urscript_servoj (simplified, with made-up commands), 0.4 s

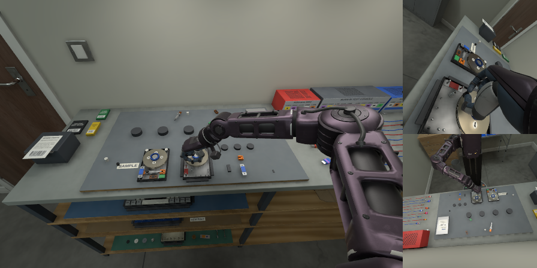R joints 94 29 -112 93 104 -34 -19, 506 10 893, 0 -1 -100, 27 96 -1, 1, tips 15 29 91, 16 47 92, 5 37 53, -8 35 47, -18 35 43. Torso joints 642. Base. Camera 135 -5 1369, 73 -4 -68, -5 -100 0
servoj([1.6367, 0.5099, -1.9517, 1.6234, 1.8165, -0.6007, -0.3326])
rq_move(253)
set_thumb([0.015, 0.029, 0.091])
set_index([0.016, 0.047, 0.092])
set_middle([0.005, 0.037, 0.053])
set_ring([-0.008, 0.035, 0.047])
set_little([-0.018, 0.035, 0.043])
set_torso([0.642])
set_base([0.000, 0.000, 0.0000])

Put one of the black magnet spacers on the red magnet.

servoj([1.5977, 0.4393, -1.9331, 1.5659, 1.8101, -0.5940, -0.3357])
rq_move(255)
set_thumb([0.015, 0.034, 0.088])
set_index([0.017, 0.041, 0.089])
set_ring([-0.008, 0.034, 0.048])
set_base([0.000, 0.000, 0.0001])
